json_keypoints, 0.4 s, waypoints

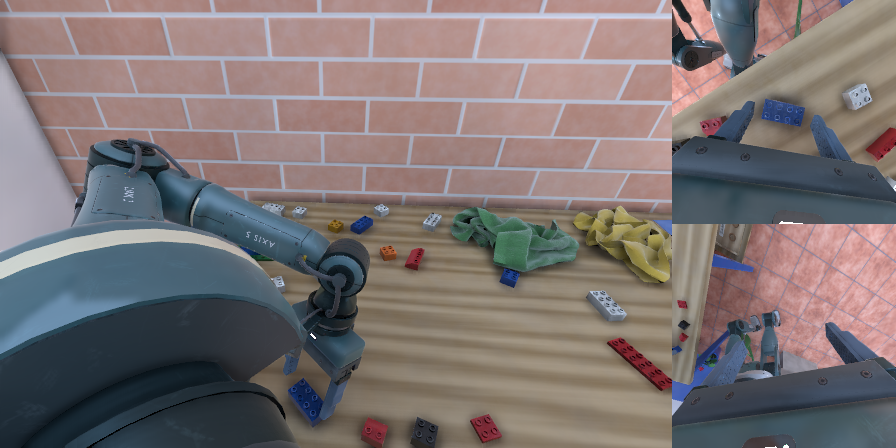R 330 -301 366, 0 0 -100, 0 -100 0, 110. L 207 313 53, -34 -4 -94, -11 99 0, 79. Base. Head 54 34. Camera 82 71 533, 49 67 -57, 81 -59 0
{"right": {"points": [330.0, -301.2, 485.9, 330.0, -236.1, 366.0, 329.9, -366.1, 365.9]}, "left": {"points": [247.8, 318.2, 165.3, 201.4, 362.7, 52.5, 211.9, 264.1, 52.8]}, "base": [0.0, 0.0, 0.000], "head": [0.940, 0.601]}

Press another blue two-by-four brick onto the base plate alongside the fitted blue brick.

{"right": {"points": [330.0, -301.2, 485.6, 330.0, -236.2, 365.7, 329.8, -366.2, 365.6]}, "left": {"points": [248.2, 318.4, 160.6, 201.7, 362.8, 47.8, 212.4, 264.2, 48.2]}, "base": [0.3, -0.3, 0.000]}
